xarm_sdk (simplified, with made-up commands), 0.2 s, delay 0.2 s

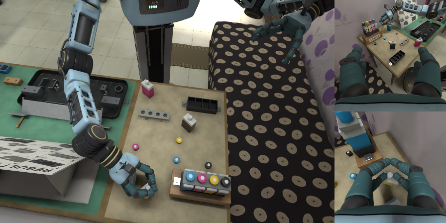R 702 -216 106, 63 52 -58, 64 -77 0, 0, tips 19 -6 131, 19 7 131, -19 14 130, -19 -14 131. L 421 279 290, 32 -85 -41, -94 -35 1, 112, tips 19 66 131, 19 -66 131, -19 -66 131, -19 66 131. Base. Camera 785 -204 679, -48 17 -86, 29 96 3
right.set_servo_cartesian([702.4, -216.3, 105.8, -179.5, -54.8, 39.3])
right.set_gripper_position(0)
right.move_thumb(18.6, -5.7, 131.1)
right.move_index(18.6, 6.9, 131.1)
right.move_middle(-18.6, 14.0, 130.5)
right.move_ring(-18.6, -14.4, 130.6)
left.set_servo_cartesian([421.0, 278.9, 290.5, 178.5, -65.5, -68.0])
left.set_gripper_position(850)
left.move_thumb(18.6, 66.1, 131.0)
left.move_index(18.6, -66.2, 131.0)
left.move_middle(-18.6, -66.2, 131.0)
left.move_ring(-18.6, 66.2, 131.0)
base.move(0.0, 0.0, 0.0)

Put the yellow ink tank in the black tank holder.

right.set_servo_cartesian([678.6, -188.1, 173.7, -179.5, -54.8, 43.7])
right.move_thumb(18.6, -2.9, 129.9)
right.move_index(18.6, 2.2, 128.9)
right.move_middle(-18.6, 10.0, 128.9)
right.move_ring(-18.6, -10.4, 129.1)
left.set_servo_cartesian([420.8, 279.0, 290.6, 178.7, -65.5, -68.2])
base.move(-0.1, 0.0, 0.0)
